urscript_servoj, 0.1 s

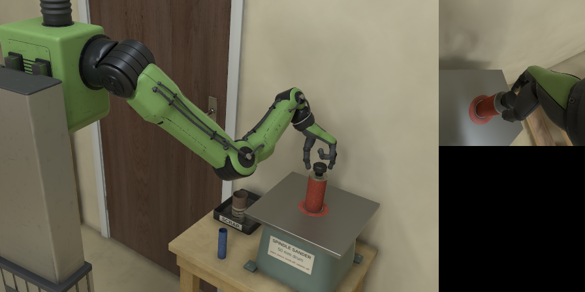R joints 24 38 84 -93 43, 513 -518 383, -18 -12 -98, 52 -85 1, 33, tips 15 14 124, 15 79 125, 7 43 74, -10 40 66. Torso joints 893. Base. Camera -687 -791 1057, 79 40 -46, 47 -88 4
servoj([0.4197, 0.6625, 1.4709, -1.6289, 0.7552])
rq_move(168)
set_thumb([0.015, 0.014, 0.124])
set_index([0.015, 0.079, 0.125])
set_middle([0.007, 0.043, 0.074])
set_ring([-0.010, 0.040, 0.066])
set_torso([0.893])
set_base([0.000, 0.000, 0.0000])

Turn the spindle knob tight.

servoj([0.4115, 0.6591, 1.4804, -1.5952, 0.6160])
rq_move(182)
set_thumb([0.015, 0.016, 0.124])
set_index([0.015, 0.074, 0.125])
set_middle([0.007, 0.043, 0.073])
set_base([0.000, 0.000, -0.0002])
